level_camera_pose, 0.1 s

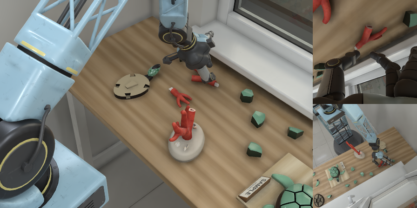R 183 877 1045, 47 83 31, -10 -29 95, 27, tips 0 -26 176, 30 124 157, 0 24 178, -30 125 157. Base. Camera 945, 1 71 71, 100 -1 0
R546719511547583531490471595027t500500500i500500500m500500500r500500500 B500500500

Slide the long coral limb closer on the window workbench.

R546719511547583531490471595026t500503500m500499500r500499500
